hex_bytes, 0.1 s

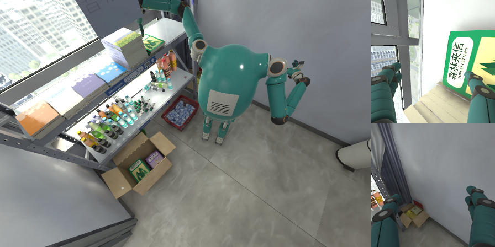R 730 693 902, -7 7 99, 99 9 7, 126, tips 0 -75 146, 12 74 147, -12 74 147. L -443 489 1188, -49 78 39, 63 62 -47, 126, tips 0 72 146, 12 -71 146, -12 -71 147. Base. Camera 1692, -7 87 49, 100 8 0

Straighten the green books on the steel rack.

8008008008008008000008008008008008008008008008008008D175F7E7800801000800800800800800800800800800800800800
